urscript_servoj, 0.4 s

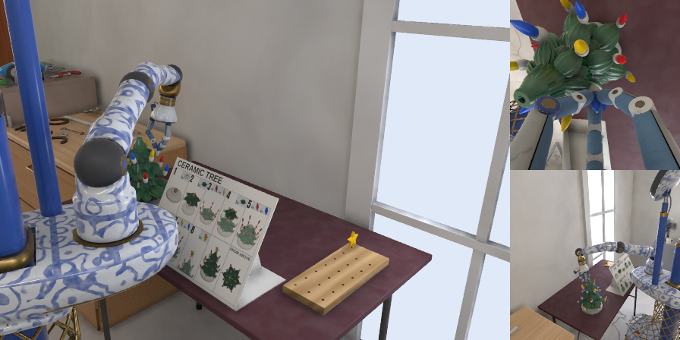R joints -66 67 -15 34 25 89 73, 310 563 964, -24 -2 -97, 93 -29 -23, 8, tips 0 -11 146, 10 6 147, -12 6 146. Torso joints 570. Base. Camera -26 -1046 1514, 38 85 -37, 92 -40 1
servoj([-1.1452, 1.1682, -0.2594, 0.5957, 0.4357, 1.5482, 1.2717])
rq_move(240)
set_thumb([0.000, -0.011, 0.146])
set_index([0.010, 0.006, 0.147])
set_middle([-0.012, 0.006, 0.146])
set_torso([0.570])
set_base([0.000, 0.000, 0.0000])

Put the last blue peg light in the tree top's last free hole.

servoj([-1.1476, 1.1678, -0.2589, 0.6060, 0.4355, 1.5369, 1.2699])
rq_move(255)
set_thumb([0.000, -0.003, 0.142])
set_index([0.000, 0.000, 0.140])
set_middle([-0.002, 0.001, 0.140])
